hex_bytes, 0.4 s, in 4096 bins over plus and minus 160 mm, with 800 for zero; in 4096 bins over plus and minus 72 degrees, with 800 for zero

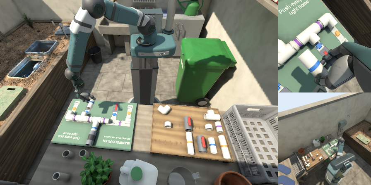R -346 718 498, 61 80 -2, -79 61 3, 27, tips 15 26 124, 23 69 125, 6 67 126. Base. Camera 1732, -2 79 61, 100 2 0

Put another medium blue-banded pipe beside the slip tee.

70BBD68707F67F17F0DF47ED7FF808800800800800800800800800800
